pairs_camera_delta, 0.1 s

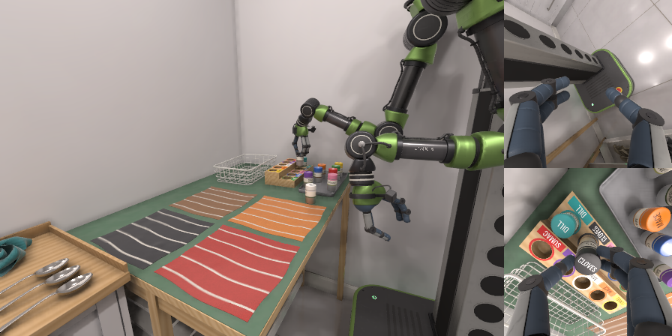R 250 -78 1204, 4 97 24, 42 21 -88, 30, tips 0 -26 145, 12 21 147, -12 22 146. L 380 156 625, 66 74 11, -72 67 -18, 53, tips 0 35 146, 12 -34 146, -12 -34 146. Base. Camera 1127, -4 -97 -25

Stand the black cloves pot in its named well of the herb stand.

R: position x=+0 y=+5 z=+0 grip=-15 thumb thumb_x=+0 thumb_y=+7 thumb_z=-1 index index_x=+0 index_y=-5 index_z=-1 middle middle_x=+0 middle_y=-7 middle_z=-2 | L: position x=+0 y=+0 z=+0 grip=+1 thumb thumb_x=+0 thumb_y=+0 thumb_z=+0 index index_x=+0 index_y=+0 index_z=+0 middle middle_x=+0 middle_y=+0 middle_z=+0
